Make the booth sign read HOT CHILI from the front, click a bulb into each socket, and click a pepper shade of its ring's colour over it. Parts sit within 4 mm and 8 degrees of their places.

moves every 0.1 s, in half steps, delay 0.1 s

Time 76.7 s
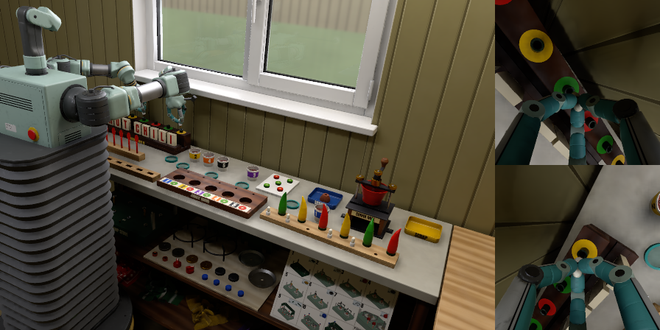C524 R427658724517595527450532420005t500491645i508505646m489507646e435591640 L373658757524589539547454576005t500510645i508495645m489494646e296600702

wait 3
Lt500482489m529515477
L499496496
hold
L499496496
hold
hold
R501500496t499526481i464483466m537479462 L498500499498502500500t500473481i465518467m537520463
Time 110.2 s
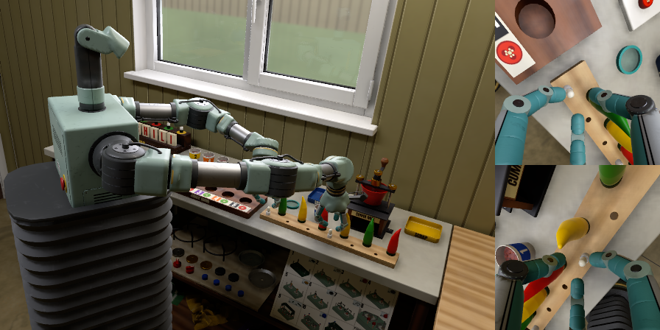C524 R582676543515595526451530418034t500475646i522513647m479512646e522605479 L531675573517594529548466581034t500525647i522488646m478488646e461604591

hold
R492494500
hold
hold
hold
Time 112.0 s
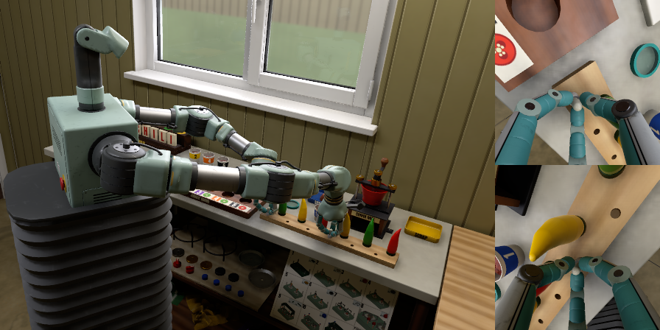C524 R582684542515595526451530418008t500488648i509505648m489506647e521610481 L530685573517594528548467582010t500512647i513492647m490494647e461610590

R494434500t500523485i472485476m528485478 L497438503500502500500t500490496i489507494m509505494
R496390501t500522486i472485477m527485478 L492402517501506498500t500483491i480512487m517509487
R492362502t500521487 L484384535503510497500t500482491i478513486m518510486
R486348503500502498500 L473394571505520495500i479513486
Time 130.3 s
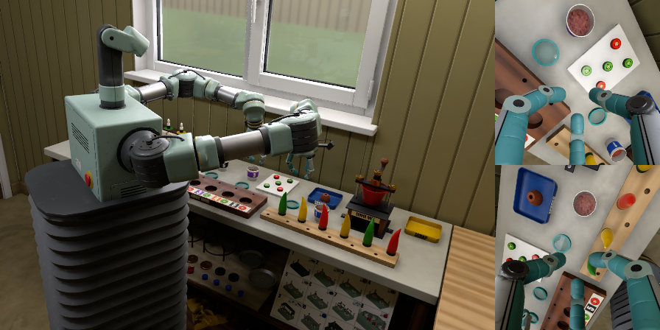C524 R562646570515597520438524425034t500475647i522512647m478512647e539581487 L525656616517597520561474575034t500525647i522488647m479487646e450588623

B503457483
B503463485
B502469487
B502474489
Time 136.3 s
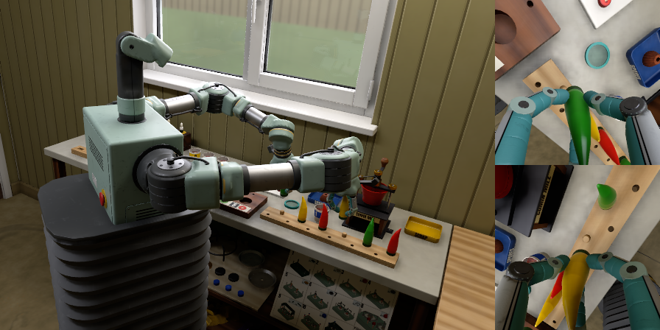C524 R586658543519596522441529425023t500481646i518510646m484510646e552587463 L542660583519595523559470575022t500517645i517490646m482489646e469588605

R413398489505540495500t500520489i475486484m526484482 L490440589509540487500
R425416490503534495500t500522488i473485482m528482480 L491450577510536489500
R450444492t500523487i472484480m529481478 L492466551506524492500
Rt500517492i478488487m523485485 L496480526
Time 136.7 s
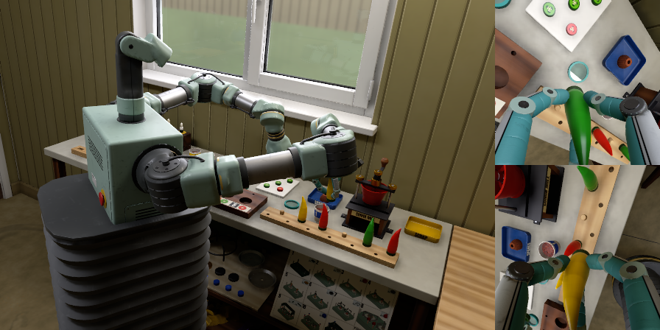C524 R573642542526594520428533440022t500481646i518510646m484510646e550576460 L541652597530593523571462560022t500517645i518490646m483489646e459585613

Rt500516492i480489488m521486486
L500494500502502500500
R500496498
hold
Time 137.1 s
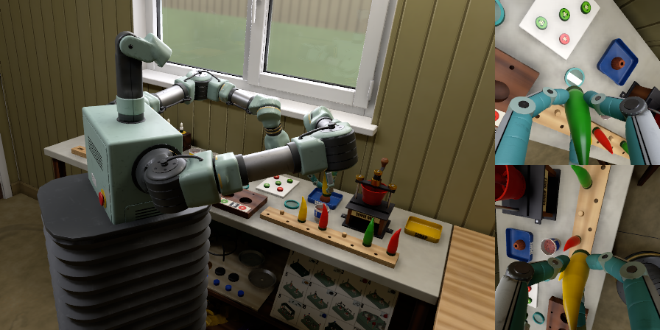C524 R571640541527594520426533442023t500481646i518510646m484510646e550575460 L541650599532592522573461556022t500517645i518490646m483489646e458584613

hold
hold
hold
R498498499 L497498497
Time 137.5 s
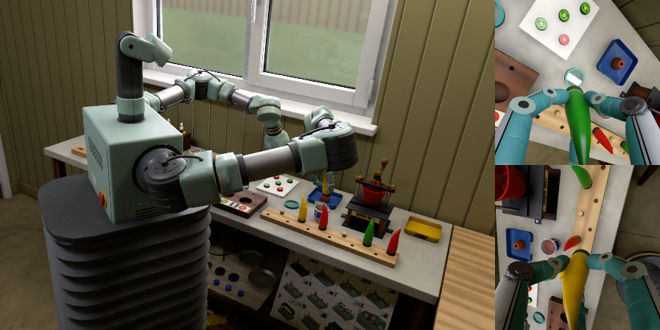C524 R571640542527594520426533442023t500481646i518510646m484510646e550575460 L541650599532592523573461556022t500517645i518490646m483489646e458584613

hold
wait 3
B500502501
Lt500479489i471516479 B500507505
B501515510
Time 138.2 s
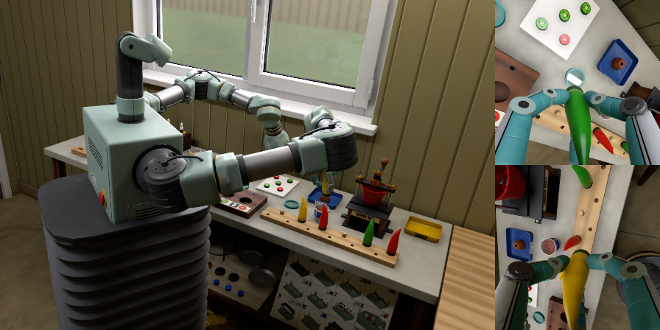C524 R571640542527594520426533441023t500481646i518510646m484510646e550575461 L540650599532592523573461556022t500517645i517490646m482489646e457584614

B501524516
B501532522
B501540528
B501547532
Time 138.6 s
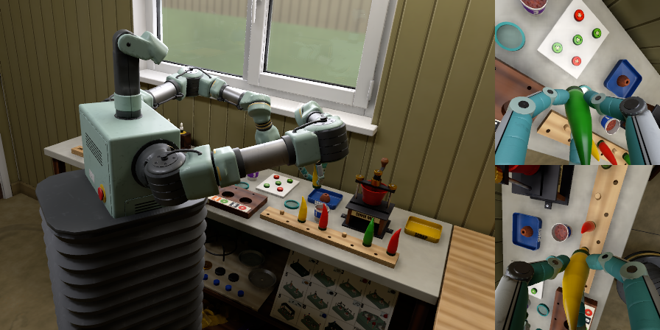C524 R561640562525594521430533437023t500481646i518510646m484510646e545575480 L528650617530592525569461561022t500517646i517490646m482490646e443584627

B501553536
B500558540
B500563544
B500567546
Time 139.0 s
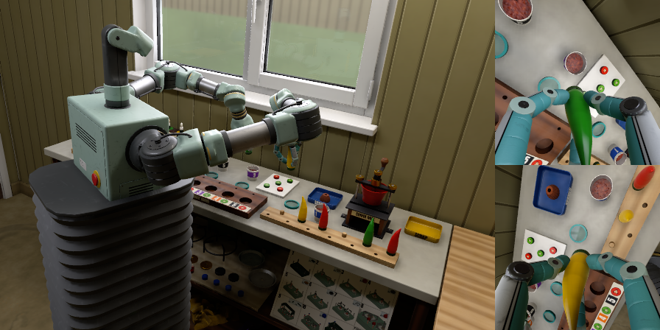C524 R540640596523594524437533430023t500481646i518510646m484510646e533575512 L501650647527592528562461568022t500517646i517490646m482490646e416584647

Rt500516493i479490488m521485486 B501570548
B500572549
B500572550
B500572550
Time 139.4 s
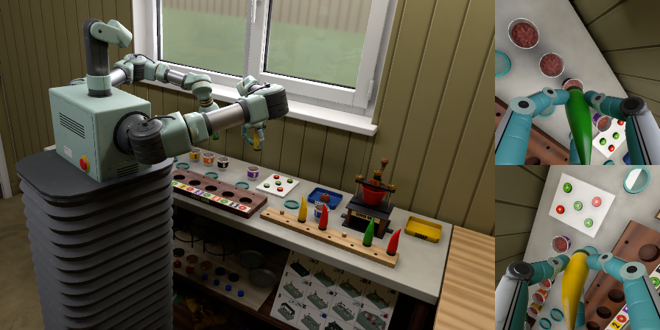C524 R508640636520594527448533422023t500481646i517510646m484509646e513575551 L462650681523592531552461576022t500517646i517490646m482490646e378584669

B500571549
L499496496500500500500 B500569547
B500565545
B501561542
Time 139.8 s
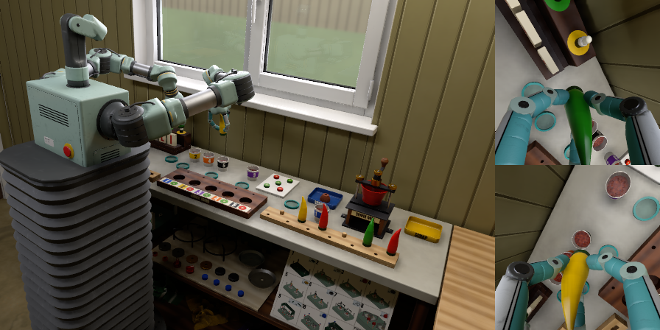C524 R472640669516594529459533415023t500481646i517510646m484509646e489575586 L420650708519592534541461582022t500517646i517490646m482490646e339584685

B501556539
B501550534
B501543530
B501536525
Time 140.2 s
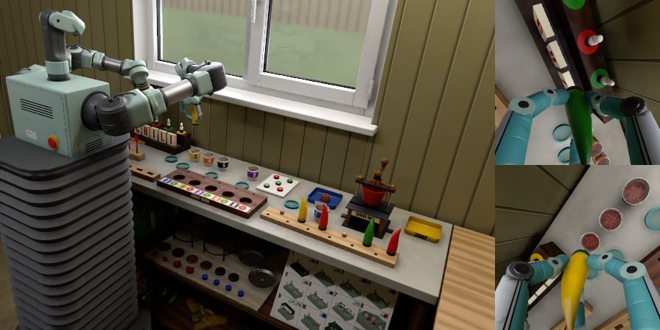C524 R442640691513594530467533411023t500481646i517510646m483509646e468575610 L387650724516592536533461586022t500517646i517490646m482490646e309584693

B501528520
B500520514
B500512508
hold
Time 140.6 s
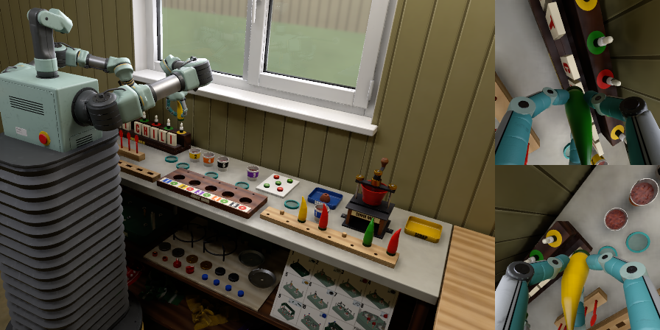C524 R429640700512594531472533410023t500481646i517510646m483509646e458575619 L372650730514592536529461588022t500517646i517490646m482490646e296584695

Ri480489488
hold
hold
hold
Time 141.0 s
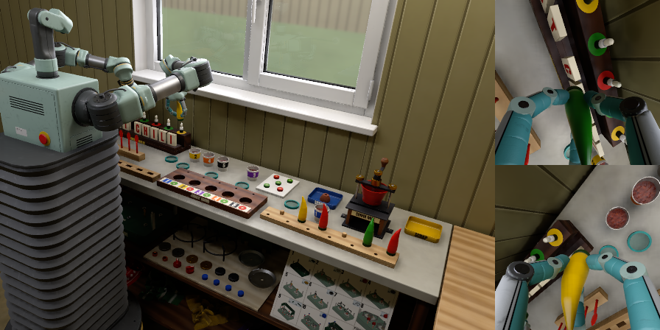C524 R430640699511594531471533410023t500481646i517510646m484509646e457575620 L373650730514592537529461587022t500517646i517490646m482490646e296584696

hold
hold
hold
hold
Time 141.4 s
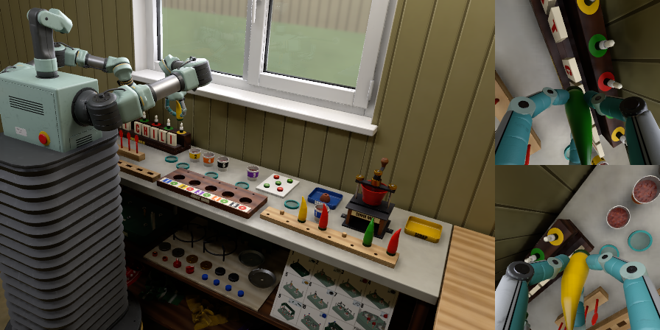C524 R429640700511594531471533410023t500481646i517510646m484509646e457575620 L372650730514592536529461587022t500517646i517490646m482490646e295584696

R498504523509508496500 L501494520509506496500
R492512551520516491500 L501492545520512491500
R487520578530524488500 L499490570530518486500t500480489m529517479
R484524591535528485500 L498490583535522485500
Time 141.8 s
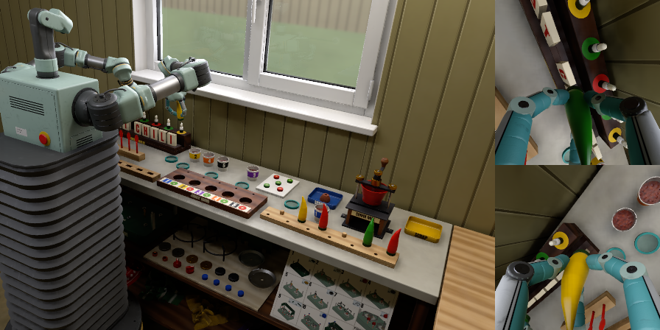C524 R429642706517591537467541415023t500481646i517510646m484509646e454577623 L373649735519588543532453583022t500517646i517490646m482490646e293586696

R486524590537530484500 L497488587539524484500
R488526582535530485500t499518491i479487487m523486485 L499488587539524484500
R491522564516524496500t499520490i476486485m526485483 L500490574533522485500
R495522547492514508500t499523488i474485482m529483480 L501496562524520490500
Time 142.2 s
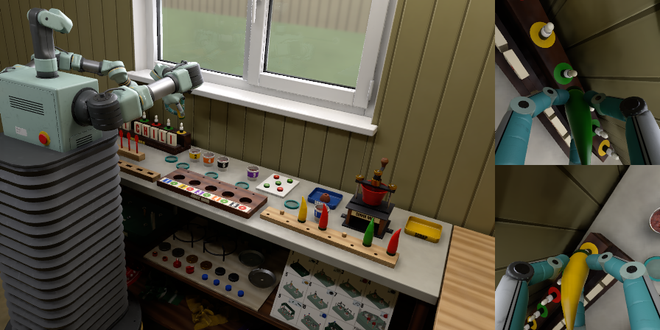C524 R427645718529583548459556428023t500481646i517510646m484509646e448581630 L373648748530578555536437569022t500517646i517490646m482490646e289589696

R499518529472506520500t499521489i475486484m527483482 L501502545506514500500
R500520516465502523500t499516492i480489489m521486487 L502506532486508512500
R500512508472500520500t499516492 L505508519470502520500
Rt499516492i480489488 L505508511465500523500
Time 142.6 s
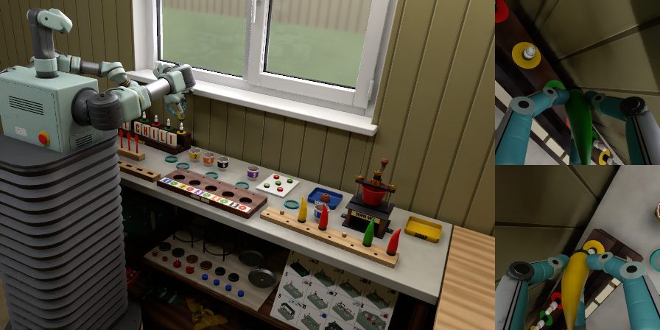C524 R427649724522591534451541423023t500481646i518510646m484509647e439586637 L373649757533579552542438566022t500517646i517490646m482490646e290592696

Rt499517492 L504504501471500518500
hold
hold
hold
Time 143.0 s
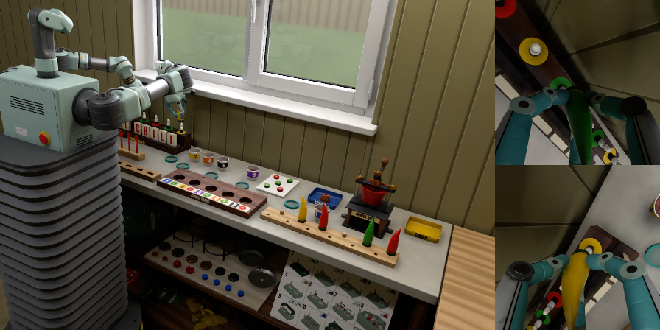C524 R427650724520593532450537422023t500481646i518510646m484509647e437586638 L373650757526587542547450573022t500517646i517490646m482490646e297590696

hold
L501498498
R501498496 L501498498
hold
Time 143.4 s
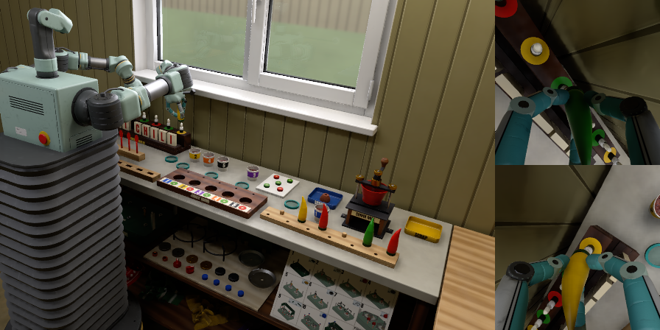C524 R427650724520593532450538422023t500481646i518510646m484509647e437586638 L373650757526587542547451573022t500517646i517490646m482490646e297590696

hold
R503504497495500503500t499519490i476487485m525484483 L499502496496500501500t500476486i467518475m533519475
R503512497491500506500t499524487i471484480m530481478 L499510496495500503500t500470481i462521466m538522466
R503524497t499524486i471484479m530481477 L500518498t500469480i461522465m539523465
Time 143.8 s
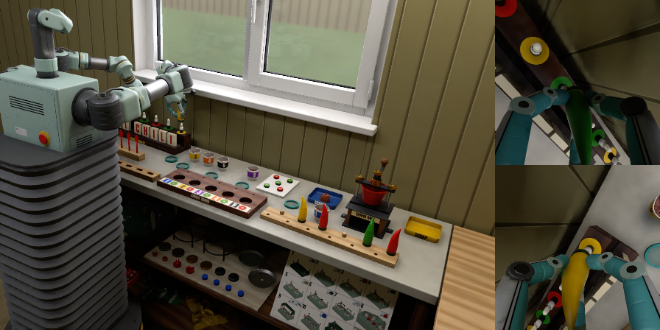C524 R427651724519593530450536421022t500481646i517510646m484509646e437587639 L373651757526588541547452574022t500517645i517490646m483490646e297590696

R501530498t499524486 L501526498497500503500
R501534498t499524486m531480476 L501534498
R499538496499500502500 L501538496498500500500
R502538500491500506500 L500538500493500504500
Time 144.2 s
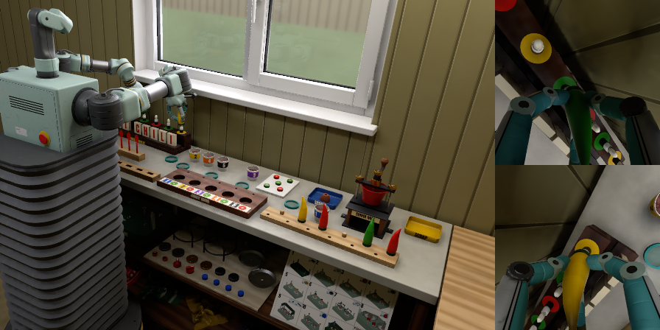C524 R427656724517594528449533420022t500482646i517510646m484509646e436590640 L373656757525589539547454575022t500517645i517490646m483490645e299593696

R505538503484500510500 L502536501488500509500
R505532505482500511500 L503530505481500513500
R503526503486498510500 L506526507475500517500
R502520500489498507500 L506522507472500520500
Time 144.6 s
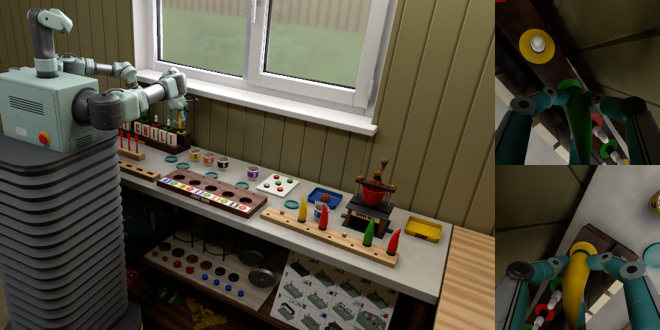C524 R428662725512597520448523418022t500482646i517510646m484509646e429595643 L374662758520593531550463578022t500517646i517491645m483490645e307596696

R501520498493500506500 L505522503477500516500
R501524496 L504522499
R499530494 L501526496
R499532494t499525486i470483479m532480475 L499530496
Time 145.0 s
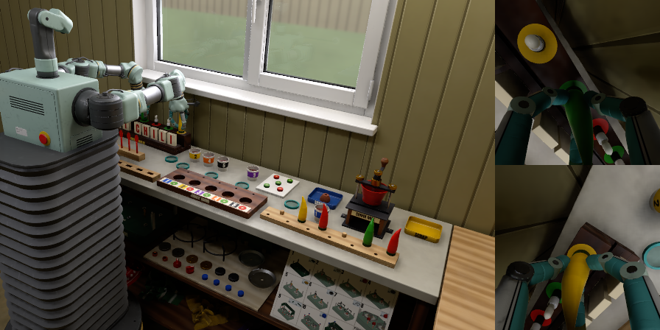C524 R428665725510598517447520417022t500481646i517510645m484509646e426598645 L374665759514597522552474582022t500517646i517491645m483490645e320599693

R499542494t499528483i467481475m535478470 L499540496
R499550496t500532479i464479470m539479466 L499548496498500500500
R501552496t500534477i462479467m540478463 L499550496t500467477i462521467m538521468
Rm540479465
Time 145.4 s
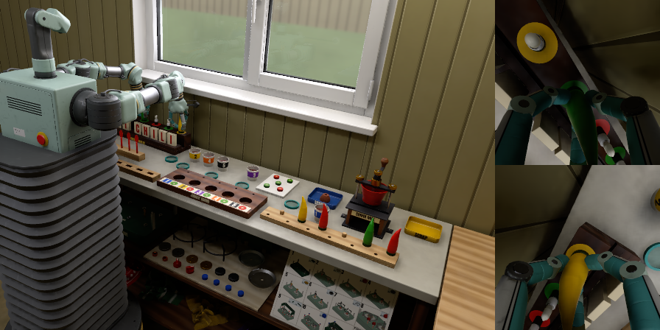C524 R428666725510598518448521418021t500480646i517508644m484507645e424600645 L374666759514596523552473581022t500520646i517494644m483493644e322601692

Ri462480469
Ri463481470 Li462517470m537518470
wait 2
R501522498498500500500t500525487i473486483m529486481 L500520498498500500500t500475486i473512483m527513483
R501502496500500500500t500506497i493496497m508496497 L499500496500500500500t500494498i493503498m507504498
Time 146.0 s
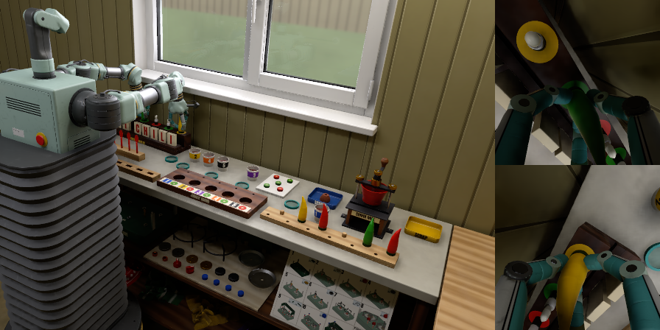C524 R428666725510598519447521418022t500479646i517507643m484506644e424600645 L374666758515596523551473581022t500521646i517495643m483494643e322602692

R501496496t500499500i500501500m500500501 L499496496t500501500i500499500m500500501
R501492496502500500500t500498500i501501500m499501500 L500494498502500500500t500502500i501499500m499499500
R500478494509500494500t500497500i502501500m498501500 L499484496513500493500t500503500i502499500m498499500
R500458492518500489500t500495500i504502501m495503500 L497470495525500485500t500506500i504497501m496497500
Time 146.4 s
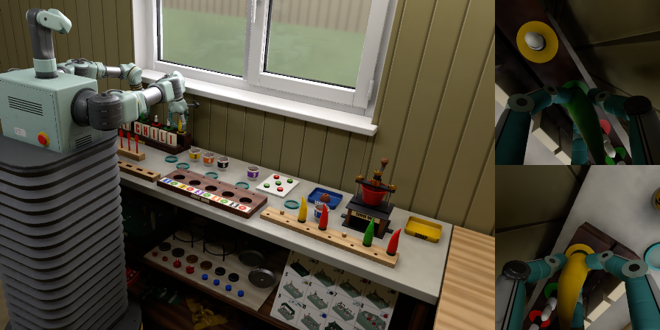C524 R428666725510598519447521418026t500477646i519508644m482507645e428599644 L374666759514596523551473581027t500523647i519494644m481493644e319600693

R498440492527500483500t500487500i514509502m485510501 L496454491536500479500t500514500i513490502m486490502
R495430489534500479500i514510502m485511501 L495442487539500474500t500512500i513489502m485488502
R494430483536500479500i509507502m490508501 L492434484533500475500i509491502m490491502
R496432476536500479500m497504500 L483430484522502482500i503496501m497497501
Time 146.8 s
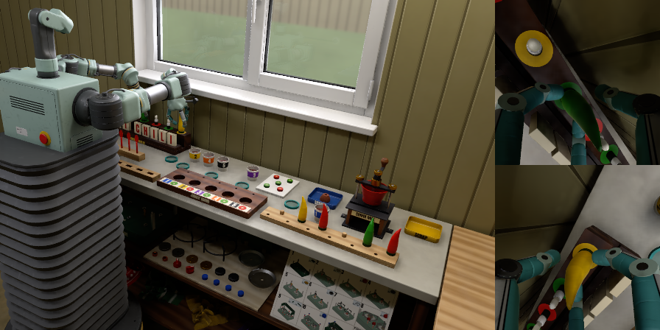C524 R428658725519593532450537422055t500464647i531517646m469517646e439590638 L374660759524589539548454575056t500536647i531484646m468482646e300595696

R498440461527500485500t500499500i500501500m500501500 L470430479e442462500
R501444446 L454436473i500499500
R504452435498494500500 L446444452496496501500
R507462428484488508500 L449454428487490507500m501500500
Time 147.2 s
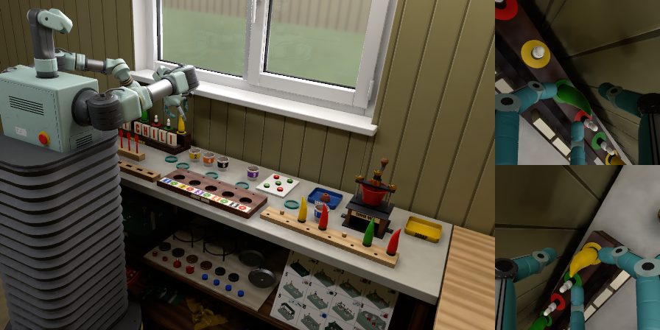C524 R428648720526586545454552428058t500463647i532518646m467519646e447582631 L370650756529584545545446571059t500537647i532482647m467481647e289588696

R508476434472482513500 L467466401478484512500
R509488444467478517500 L488482381471480516500
R510498456465478517500 L507504372466476519500
R508504465466476519500 L515524372464476520500
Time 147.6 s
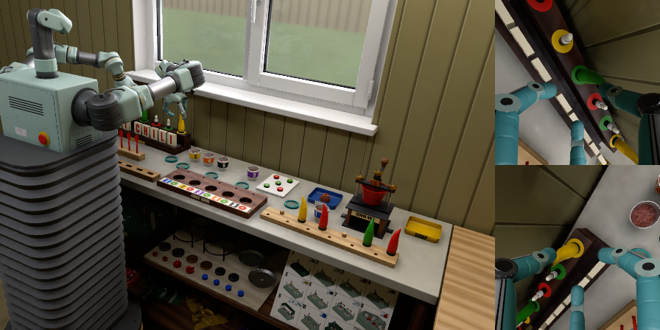C524 R429645710517592534458538418059t500463647i532518646m467519646e451579627 L364645741521590538541456580059t500538647i532481647m468481647e287581695

R506504476473482515500 L512546400471480516500
L506562434
L500556467491494504500
R497498495
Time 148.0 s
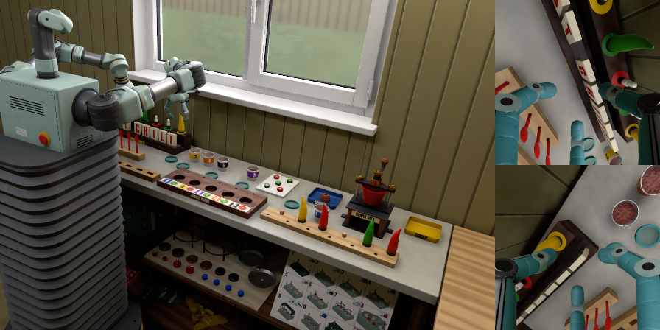C524 R430646706507597522464523410059t500463647i532518646m467519646e451580627 L366652726511596526536472589059t500538647i532481647m468481647e292583695

hold
hold
hold
hold
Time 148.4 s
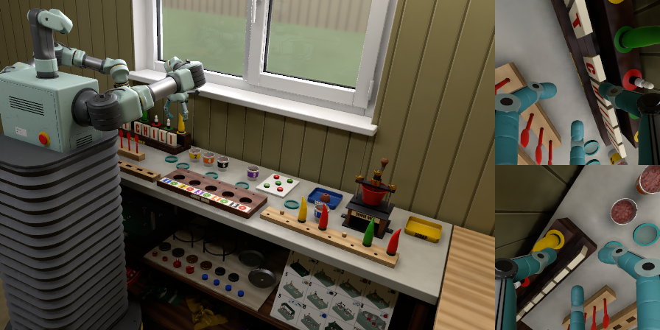C524 R429646706507597522464523410059t500463647i532518646m467519646e451580627 L366656725510596525535473590059t500538647i532481647m468481647e292584695

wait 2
B500497498
B500491495
B500484491
B499476486
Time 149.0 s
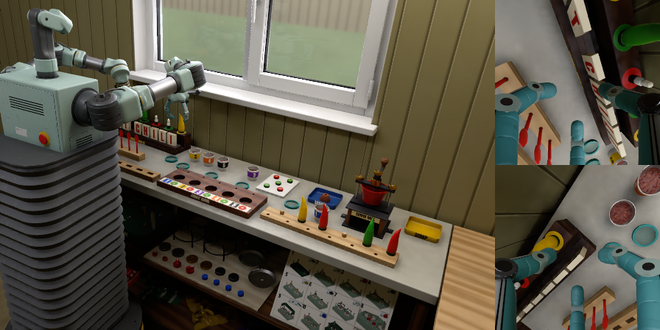C524 R431646705507597522463523410059t500463647i532518646m467519646e453580626 L367656725511596525536473589059t500538647i532481647m468481647e294584695

B499468481
B498460476
B498454473
B497448469
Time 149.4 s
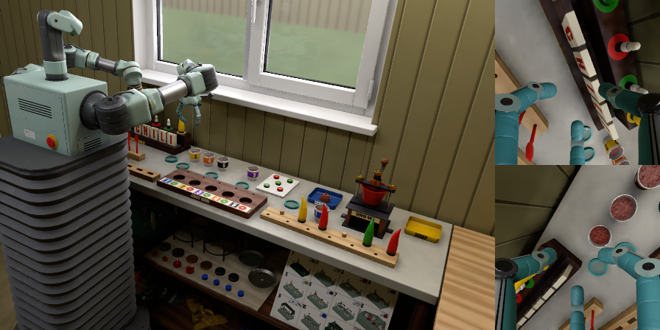C524 R452646692509597521458523412059t500463647i532518646m467519646e471580609 L390656716512596524541473587059t500538647i532481647m468481647e318584690

B498443466
B497439463
B497435461
B496431458
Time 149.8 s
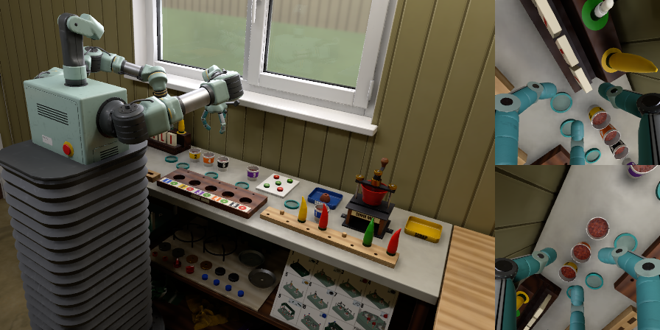C524 R484646669511597520449523417059t500463647i532518646m467519646e496580584 L424656699514596523549473583059t500538647i532481647m468481647e351584680

L500496494 B496428457
B495426456
B495425455
B496425455
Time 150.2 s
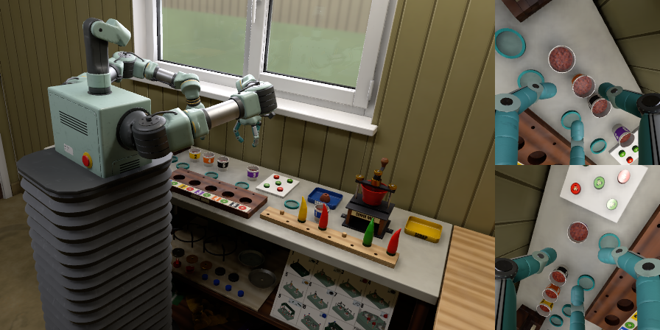C524 R520646636513597519440523424059t500463647i532518646m467519646e522580550 L465656673517596521559473576059t500538647i532481647m468481647e391584663

B496426456
B496428457
B496430458
B496434460
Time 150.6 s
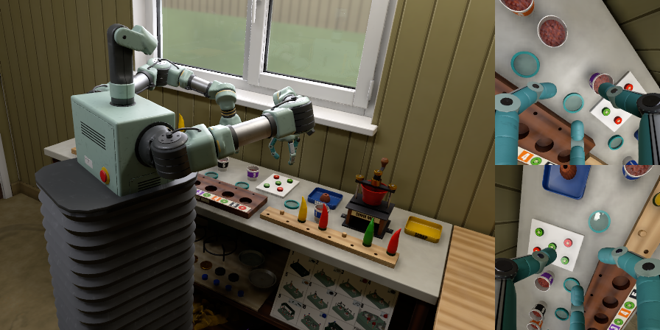C524 R553646598515597517431523432059t500463647i532518646m467519646e544580513 L503656641519596519568473568059t500538647i532481647m468481647e427584641

B496437462
B497442465
B498447468
B498453472
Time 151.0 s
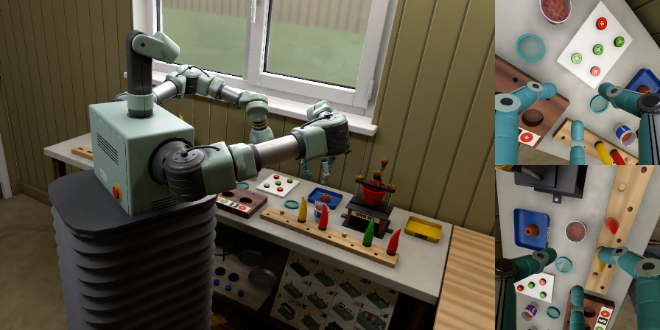C524 R577646563517597516424523440059t500463647i532518646m467519646e558580481 L531655611521596517575473560059t500538647i532481647m468481647e455584620

B498460476
B499467480
B499474484
B500481489
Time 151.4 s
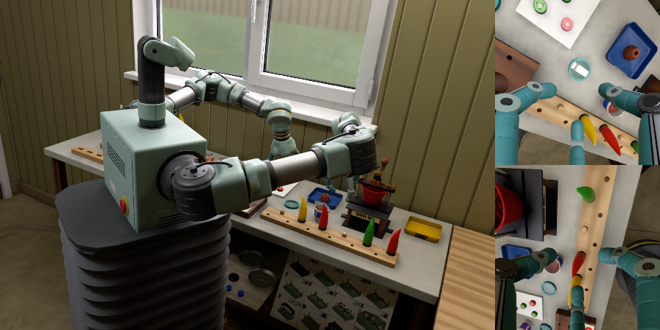C524 R589646540518597515420523445059t500463647i532518646m467519646e564580461 L548656591522596515579473555059t500538647i532481647m468481647e470584606

B500489494
hold
hold
hold
